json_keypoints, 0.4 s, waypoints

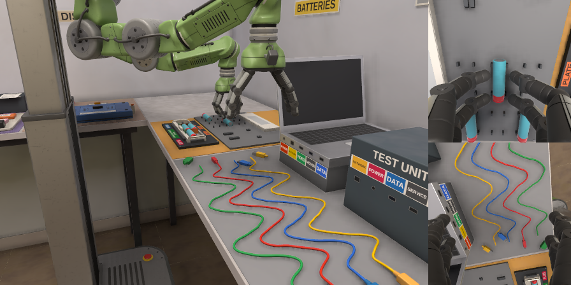R 391 -470 185, 0 0 -100, -98 19 0, 126, tips 18 -74 147, 18 74 147, -18 74 147, -18 -74 147. L 501 55 43, -1 0 -100, -100 -3 1, 24, tips 18 20 146, 18 -20 147, -18 -20 146, -18 20 146. Base. Camera 70 -1122 356, 29 90 -33, 95 -31 -1
{"right": {"points": [391.1, -469.8, 305.1, 462.9, -483.9, 185.1, 319.5, -455.6, 185.0], "thumb": [18.4, -73.9, 146.7], "index": [18.4, 73.7, 146.7], "middle": [-18.4, 73.7, 146.7], "ring": [-18.4, -73.7, 146.7]}, "left": {"points": [501.8, 55.2, 163.0, 479.0, 54.5, 43.1, 523.3, 55.7, 42.9], "thumb": [18.3, 20.0, 146.5], "index": [18.4, -20.3, 146.5], "middle": [-18.4, -20.3, 146.4], "ring": [-18.4, 20.0, 146.4]}, "base": [0.0, 0.0, 0.000]}

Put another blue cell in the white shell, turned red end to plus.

{"right": {"points": [391.8, -469.7, 304.9, 463.5, -483.8, 184.9, 320.1, -455.5, 184.9], "index": [18.4, 73.6, 146.7], "middle": [-18.4, 73.6, 146.7]}, "left": {"points": [501.8, 53.5, 141.0, 480.0, 53.6, 20.9, 524.4, 54.8, 21.1], "index": [18.4, -20.0, 146.4], "middle": [-18.4, -20.3, 146.3], "ring": [-18.4, 19.4, 146.3]}, "base": [-0.1, 0.0, 0.000]}
